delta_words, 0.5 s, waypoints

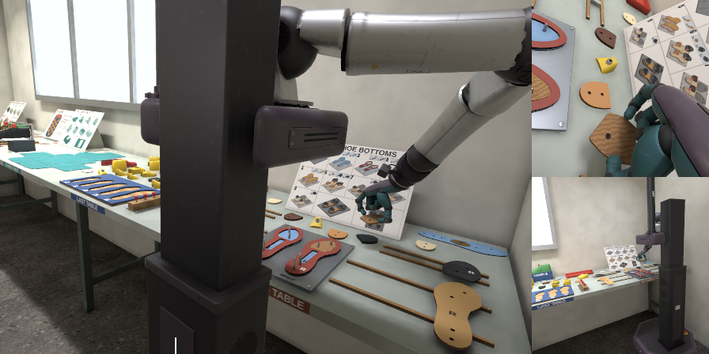R 328 295 813, 0 100 0, -47 0 88, 31, tips 16 15 108, 16 78 108, 6 45 63, -10 43 57, -22 42 51. Base. Camera 378, 2 23 97, 100 -7 0

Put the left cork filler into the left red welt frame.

R left 138 away 5 ccw 23 close 16t501505499i501496499m500500501r500500500l500499500 B500500500
